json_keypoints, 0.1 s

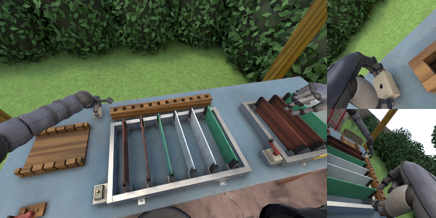R 385 -499 276, 18 47 -87, 32 81 50, 10, tips 15 29 125, 15 65 125, 6 43 74, -10 41 66, -21 39 60. L 686 287 39, -1 17 -99, -100 -5 0, 49, tips 15 -14 125, 23 -77 125, 6 -77 125, -10 -40 61, -21 -40 55. Base. Camera 127 -11 659, 64 -9 -76, -13 -99 0
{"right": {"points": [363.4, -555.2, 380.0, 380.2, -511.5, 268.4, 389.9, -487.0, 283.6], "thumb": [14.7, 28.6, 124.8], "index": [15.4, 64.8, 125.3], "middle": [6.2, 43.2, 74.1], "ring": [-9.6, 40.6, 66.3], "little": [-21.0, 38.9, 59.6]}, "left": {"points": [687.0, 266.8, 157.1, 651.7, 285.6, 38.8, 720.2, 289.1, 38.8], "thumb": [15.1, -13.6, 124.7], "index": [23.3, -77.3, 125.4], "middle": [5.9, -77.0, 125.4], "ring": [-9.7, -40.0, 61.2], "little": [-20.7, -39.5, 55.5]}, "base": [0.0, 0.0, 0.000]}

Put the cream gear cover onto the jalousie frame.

{"right": {"points": [362.9, -555.1, 380.2, 379.8, -511.4, 268.7, 389.4, -486.9, 283.8], "thumb": [14.9, 29.1, 124.0], "index": [15.5, 63.7, 125.5], "middle": [6.1, 43.3, 74.3], "ring": [-9.7, 40.7, 66.3], "little": [-20.7, 38.9, 59.6]}, "left": {"points": [660.5, 256.1, 180.2, 632.1, 275.8, 62.2, 686.1, 277.7, 61.9], "thumb": [15.9, -31.6, 122.4], "index": [22.6, -68.2, 124.3], "middle": [5.5, -67.4, 123.3], "ring": [-9.8, -40.0, 59.4], "little": [-20.4, -39.5, 54.6]}}
